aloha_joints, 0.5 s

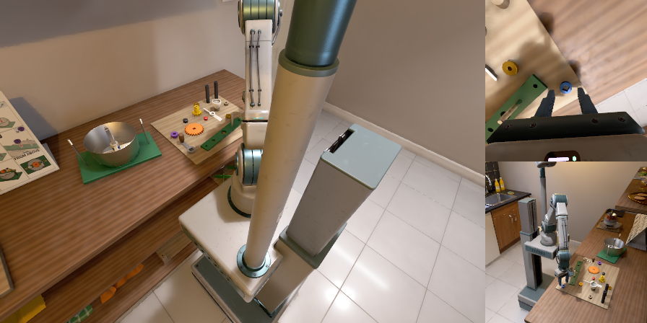R joints 41 35 -10 107 10 38 -27, 384 -371 54, 0 0 -100, -50 -87 0, 44. Torso joints 509. Base. Camera -166 336 678, 43 -52 -74, -72 -69 6
[0.712, 0.612, -0.182, 1.874, 0.167, 0.668, -0.467, 0.40, 0.509, 0.000, 0.000, 0.000]

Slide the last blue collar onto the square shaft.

[0.722, 0.671, -0.168, 1.878, 0.181, 0.605, -0.474, 0.40, 0.509, 0.000, 0.000, 0.000]
